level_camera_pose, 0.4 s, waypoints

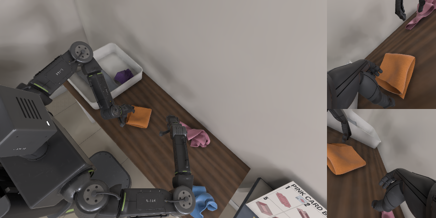R 146 923 370, -1 100 7, -6 -7 100, 39, tips 12 14 104, 18 65 105, 3 65 105, -11 66 102, -24 67 92. L -97 952 426, 0 100 0, -66 0 -75, 66, tips 13 0 105, 17 -79 105, 3 -78 105, -11 -78 103, -23 -77 91. Base. Camera 1828, 11 89 45, 99 -13 0
R537731342499600507494493600039t500500500i500500500m500500500r500500500l500500500 L476738356500600500434500425066t500500500i500500500m500500500r500500500l500500500 B500500500

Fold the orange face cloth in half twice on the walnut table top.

R537731342500600507494493600039i500498500 L473737367517598512420521443056t500494500i500504500m500503499r500504500l500501500 B500499500
